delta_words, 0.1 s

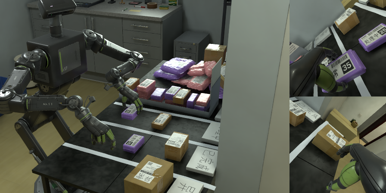R -197 888 1305, 7 100 -3, 89 -8 -44, 84, tips 15 -3 125, 23 96 125, 6 96 125, -10 40 66, -21 39 59. L -88 961 1738, 7 100 -3, -90 7 42, 65, tips 15 -8 124, 24 -88 125, 7 -88 125, -10 -42 56, -22 -42 51. Base. Camera 1073, -1 45 89, 100 2 0

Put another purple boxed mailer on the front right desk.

R right 0 open 1t500500500i500501501m500500500r500500500l501500500 L left 24 down 11 near 49 tipaway 0 close 14t503465493i499517499m499518497r500500500l500500500 B500500500
